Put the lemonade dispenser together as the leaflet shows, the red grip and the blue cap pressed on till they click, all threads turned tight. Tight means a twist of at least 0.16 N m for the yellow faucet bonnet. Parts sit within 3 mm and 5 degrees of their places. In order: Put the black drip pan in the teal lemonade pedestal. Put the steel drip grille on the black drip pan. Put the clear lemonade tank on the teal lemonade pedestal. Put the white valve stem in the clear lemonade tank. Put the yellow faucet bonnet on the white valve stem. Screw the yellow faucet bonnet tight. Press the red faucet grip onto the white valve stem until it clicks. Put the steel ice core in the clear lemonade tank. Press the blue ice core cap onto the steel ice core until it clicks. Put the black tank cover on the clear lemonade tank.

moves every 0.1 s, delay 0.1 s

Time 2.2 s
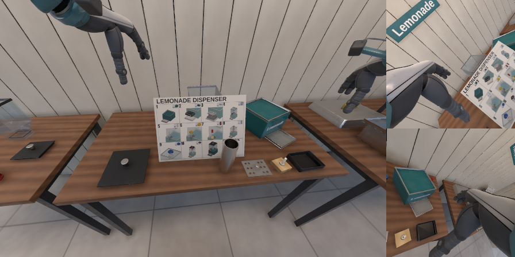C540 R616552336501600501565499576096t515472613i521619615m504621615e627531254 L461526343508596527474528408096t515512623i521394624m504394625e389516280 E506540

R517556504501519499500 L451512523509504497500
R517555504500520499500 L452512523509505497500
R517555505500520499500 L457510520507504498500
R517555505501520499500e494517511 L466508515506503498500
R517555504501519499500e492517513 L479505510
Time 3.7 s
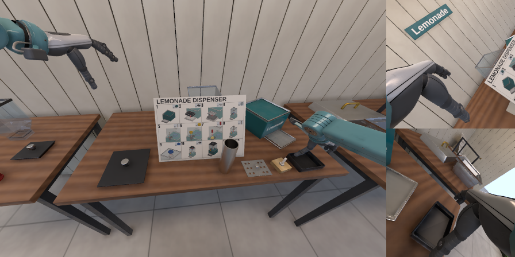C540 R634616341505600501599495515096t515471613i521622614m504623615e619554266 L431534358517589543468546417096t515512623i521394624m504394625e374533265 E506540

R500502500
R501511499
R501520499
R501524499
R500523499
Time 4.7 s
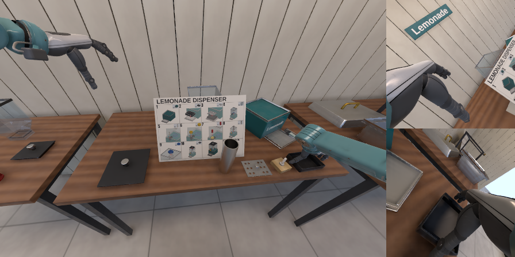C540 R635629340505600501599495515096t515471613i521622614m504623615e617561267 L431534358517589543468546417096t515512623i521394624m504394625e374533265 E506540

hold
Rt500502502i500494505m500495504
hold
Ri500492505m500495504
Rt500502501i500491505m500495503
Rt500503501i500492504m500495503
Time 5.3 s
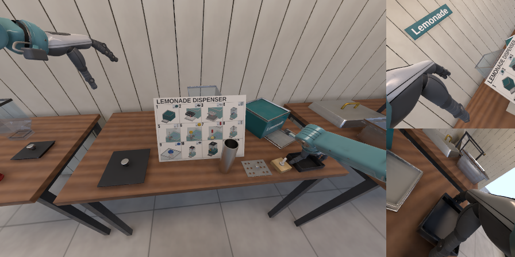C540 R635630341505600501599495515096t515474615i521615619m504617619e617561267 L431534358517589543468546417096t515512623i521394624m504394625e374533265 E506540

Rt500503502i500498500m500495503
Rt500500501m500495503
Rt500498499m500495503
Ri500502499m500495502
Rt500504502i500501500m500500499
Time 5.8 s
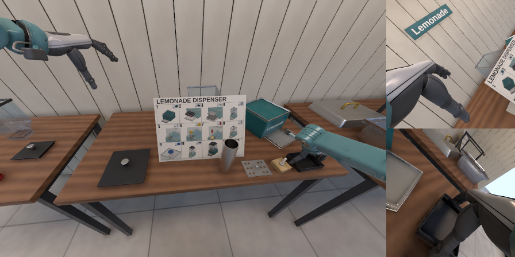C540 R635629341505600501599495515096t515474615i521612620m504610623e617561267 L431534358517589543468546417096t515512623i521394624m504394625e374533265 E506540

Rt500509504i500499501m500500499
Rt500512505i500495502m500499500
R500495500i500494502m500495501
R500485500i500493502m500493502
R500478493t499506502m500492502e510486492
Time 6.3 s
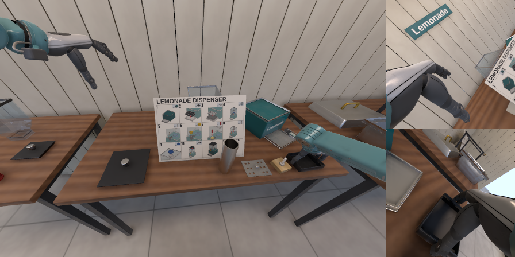C540 R634628340505600501599495515096t516480618i521613620m504612623e617561266 L431534358517589543468546417096t515512623i521394624m504394625e374533265 E506540

R500479480
R500487469i500494503
R500496462
R498501464
R494503471
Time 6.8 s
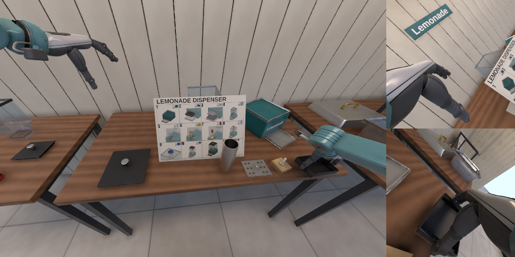C540 R634621327505600501599495515096t516481619i521613620m504612623e626555256 L431534358517589543468546417096t515512623i521394624m504394625e374533265 E506540

R493502482
Rt498504501i500492502
R499501499
R500501500
hold
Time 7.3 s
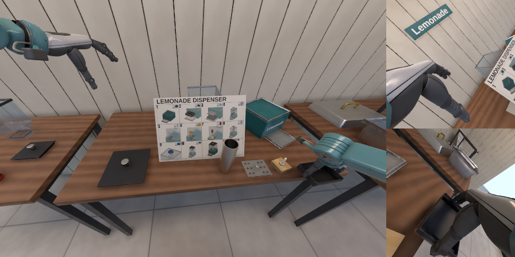C540 R632622321505600501599495515096t515480619i521612620m504611623e629555250 L431534358517589543468546417096t515512623i521394624m504394625e374533265 E506540

R500497500 L500497499
R500490500e498503495 L500490498e501499503
R500480500501500500500e496504492 L500481498e503495505
R500474499e494502491 L500475498e505492507
R500473500e493500493 L500472500e507491508
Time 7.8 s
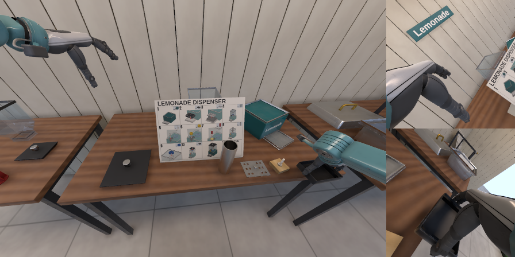C540 R632621323505600502599495515096t515480619i521612620m504611623e628560250 L431532359517589543468546417096t515512623i521394624m504394625e375536268 E506540

R500477501e492497495 L500477501e506490507
R500479500e491497496 L500480501e506490505
R500481500e489499496 L500482501e506491505
R500487500e487503497 L500487502e506494504
R500497500499500500500e489510498 L500496502e505502505
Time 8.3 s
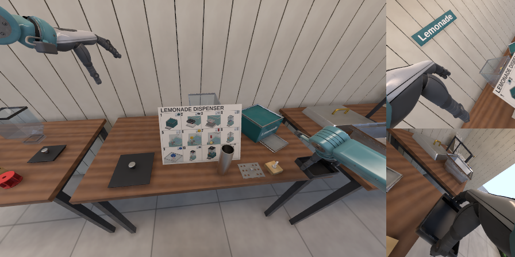C540 R633621328504600501599495515096t515480619i521612620m504611623e625572252 L431533365517589543468546417096t515512623i521394624m504394625e379543277 E506540

Re494510499 Le503505504
hold
hold
L500499499
B501500500
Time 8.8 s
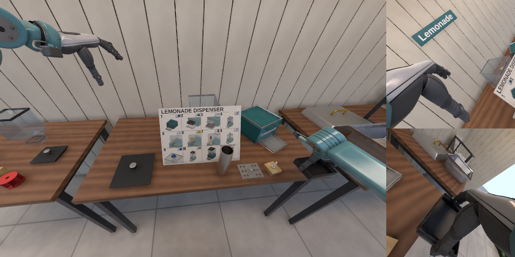C540 R633622328504600500599495515096t515480619i521612620m504611623e622576252 L432534365517589543468546417096t515512623i521394624m504394625e380546279 E506540

B508499499
B520498497
B533497495
Rt499504501i499492503m501492502 B544496493
B553495492
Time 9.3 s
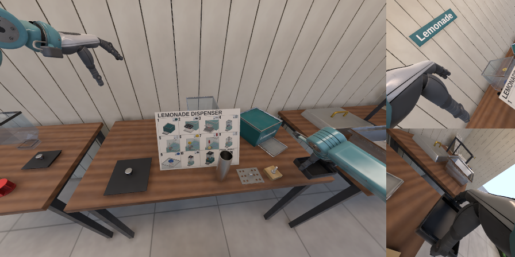C540 R633622328505600501599495515096t515480619i521612620m504611623e621576250 L432534366517589543468546417096t515512623i521394624m504394625e379546276 E506540

B559495492
B562495491
B562494491
B558494491
B551495492
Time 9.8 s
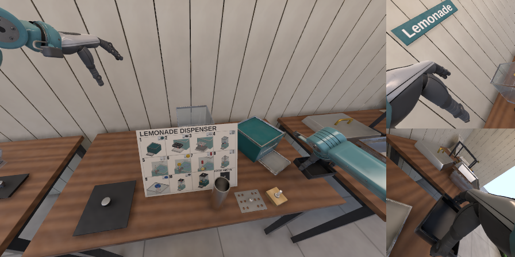C540 R633622328505600500599495515096t515480618i521612620m504610624e621576249 L432534365517589543468546417096t515512623i521394624m504394625e379546275 E506540

B542496494
B531497496
B519499497
hold
L499499497500500500500
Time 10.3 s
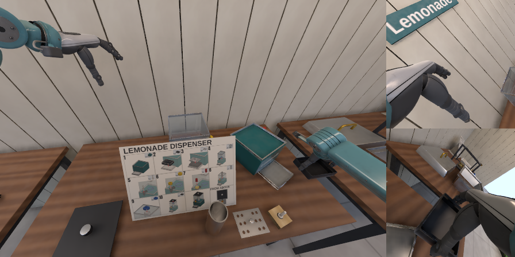C540 R633623328504600500599496515096t515480618i521612620m505610624e621576251 L432534365517589543468546417096t515512623i521394624m504394625e380546277 E506540

hold
hold
hold
L500500501
hold
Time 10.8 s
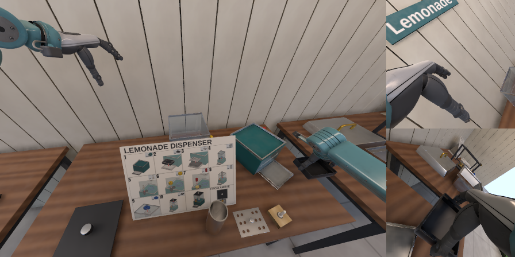C540 R633622328505600501599495515096t515480618i521612620m505610624e622576252 L432534365517589543468546417096t515512623i521394624m504394625e380546278 E506540

hold
hold
R490504503500496500500
R478509506500491500500
R468514509500486500500
R463516510500484501500
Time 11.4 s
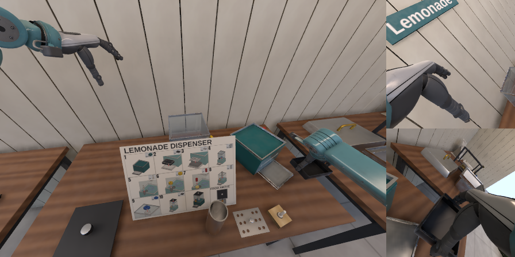C540 R629624330505600501598495521096t515480618i521612620m505610624e621577253 L432534366517589543468546417096t515512623i521394624m504394625e380546279 E506540

R461517511501483501500
R462516511501483501500
R469516509500486501500
R477516506500490500500
R486517503500494500500
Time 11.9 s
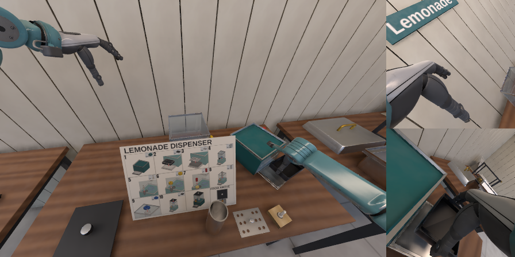C540 R610633335503600503588496548096t515480618i521612620m505610624e616583254 L432534366517589543468546417096t515512623i521394624m504394625e380546279 E506540

R493516502501497500500e498503500
R498510501
hold
R500500500500500501500
hold
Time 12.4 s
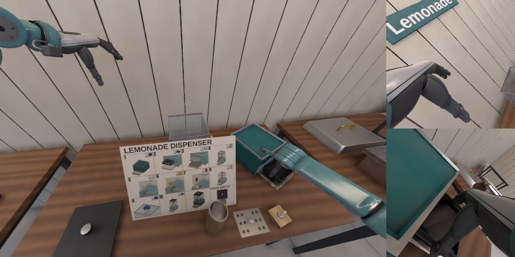C540 R606639336503600503585496553096t515480618i521611620m505610624e615585255 L432534365517589543468546417096t515512623i521394624m504394625e380546279 E506540

Ri501493503m499493501
hold
hold
R502502500499500498500
R503506500499499496500
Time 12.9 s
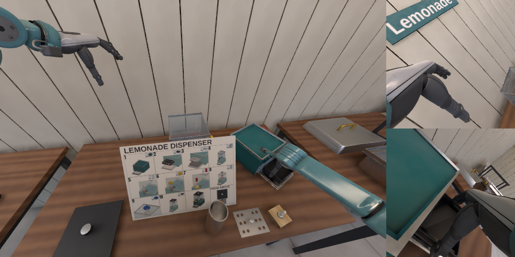C540 R606639336502600503585496553096t515480618i522612621m504610624e615585255 L432534366517589543468546417096t515512623i521394624m504394625e380546279 E506540

R502507500499499496500
R502507500499500497500
R502506500499500498500
R500506500
R498504500
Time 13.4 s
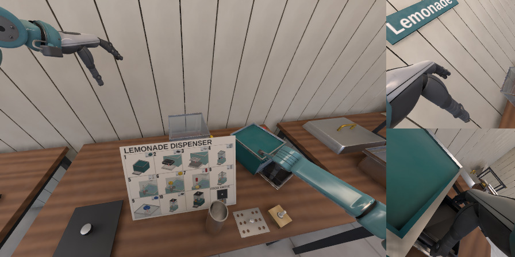C540 R607642336508600501584493554096t515480618i522612621m504610624e613586255 L432534365517589543468546417096t515512623i521394624m504394625e380546279 E506540

R497502501
R496500501
R496500501
R498501500501500502500
R500503499502500504500i499492503
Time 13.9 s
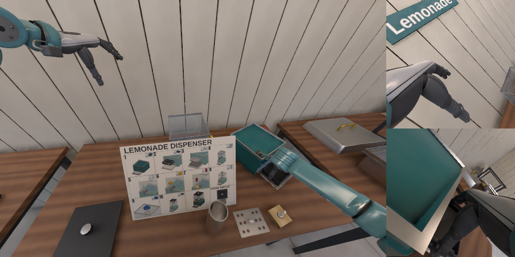C540 R606643336508600501584492554096t515480618i522612621m504611623e612587256 L432534365517589543468546417096t515512623i521394624m504394625e380546279 E506540

R502504499502500504500
R503504499501500503500
R502504499
R501503499
hold
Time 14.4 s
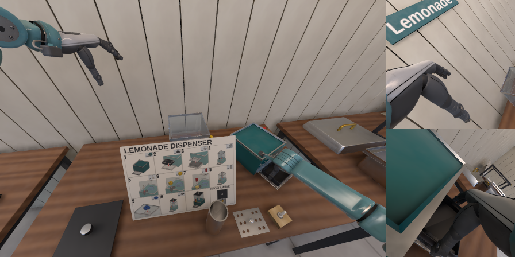C540 R607645336503600503584496554096t515480618i521612621m504610623e613587254 L432534365517589543468546417096t515512623i521394624m504394625e380546279 E506540

R501501500
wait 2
Rt499504501i500494502m501495501
R500500500t500501501i500498501m500498501
Rt500499500i500501500m500501500
R500499500t500499499i500501499m499501499
Rt501498499i500501499m500502498
R501496500t505497498i500502498m500502498
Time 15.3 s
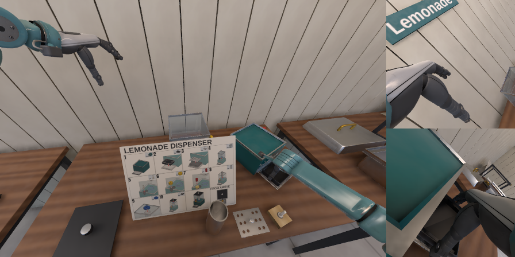C540 R607645336503600503584495554096t516478617i522614620m504612623e613587254 L432534365517589543468546417096t515512623i521394624m504394625e380546279 E506540

R500488500500499500500t500495497i500506496m500507495
R499478499500497500500t497494496i500507495m500509494
R496469497500493500500t497497498m500507495
R494463494500489500500t499500499
R492463492499484500500
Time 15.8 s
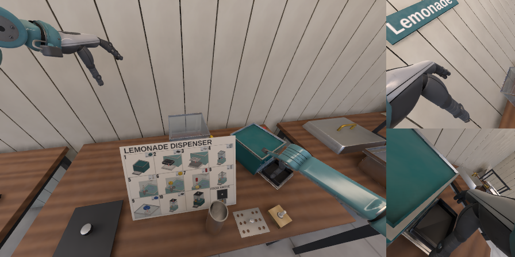C540 R606635335503600504580495560096t515471614i522621614m504621616e616584253 L432534365517589543468546417096t515512623i521394624m504394625e380546279 E506540

R492467492499483500500e518479489
R494480495499489501500
R498493498
hold
R500500500500500500500
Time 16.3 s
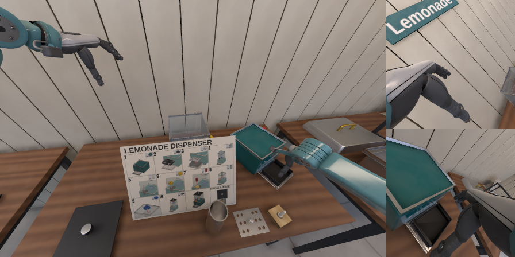C540 R603624332502600503568496574096t514473614i522621614m504622616e623577249 L432534366517589543468546417096t515512623i521394624m504394625e380546279 E506540

R500500500
R500498499500499500500t501503502i500497502m500497502
R497486497500492500500t501508505i500492506m500491506
R493473493500485500500t501511507i500488508m500488508
R491466491500481500500i500488507m500488507
R490465491500481500500t500506503i499487506m500488504
